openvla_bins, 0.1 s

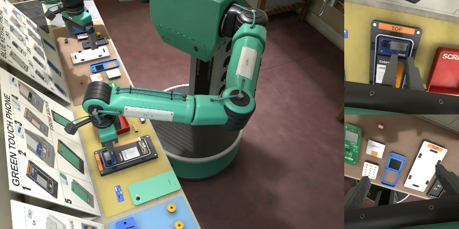R -336 -279 1216, 0 66 75, -79 -46 40, 110. L -194 95 1001, 0 65 76, -37 -70 61, 14. Base. Camera 1680, 1 -66 -75

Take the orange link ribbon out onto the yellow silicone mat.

128 128 128 128 128 128 255 131 132 125 128 128 128 26 128 128 128
